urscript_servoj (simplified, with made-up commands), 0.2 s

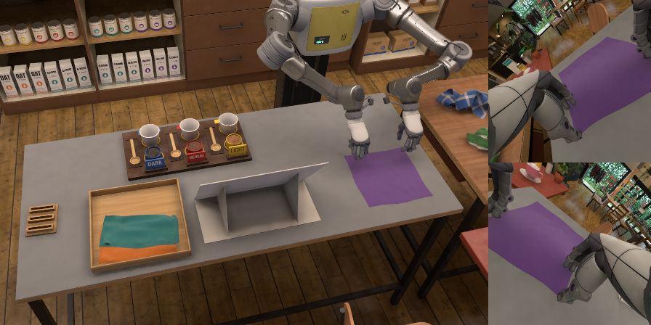R joints 98 46 -114 115 43 -57 112, 663 -81 870, 2 0 -100, 100 0 2, 45, tips 11 4 134, 25 66 135, 7 66 136, -11 43 71. L joints 63 48 -70 114 38 -79 80, 672 116 871, 1 0 -100, -100 3 -1, 45, tips 11 -4 133, 25 -65 136, 6 -66 135, -11 -43 71. Torso joints 650. Base. Camera 1786 -900 2231, -64 21 -74, 27 96 3
right: servoj([1.7071, 0.8085, -1.9900, 2.0034, 0.7489, -0.9984, 1.9541])
right: rq_move(144)
right: set_thumb([0.011, 0.004, 0.134])
right: set_index([0.025, 0.066, 0.135])
right: set_middle([0.007, 0.066, 0.136])
right: set_ring([-0.011, 0.043, 0.071])
left: servoj([1.1069, 0.8319, -1.2169, 1.9853, 0.6575, -1.3820, 1.3958])
left: rq_move(144)
left: set_thumb([0.011, -0.004, 0.133])
left: set_index([0.025, -0.065, 0.136])
left: set_middle([0.006, -0.066, 0.135])
left: set_ring([-0.011, -0.043, 0.071])
set_torso([0.650])
set_base([0.000, 0.000, 0.0000])

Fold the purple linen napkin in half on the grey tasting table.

right: servoj([1.6707, 0.7951, -1.9906, 1.9840, 0.7167, -1.0024, 1.9690])
right: rq_move(142)
right: set_index([0.025, 0.065, 0.135])
left: servoj([1.0803, 0.8175, -1.2290, 1.9639, 0.6181, -1.3591, 1.3989])
left: rq_move(143)
left: set_middle([0.006, -0.065, 0.135])
set_base([0.000, 0.000, 0.0001])
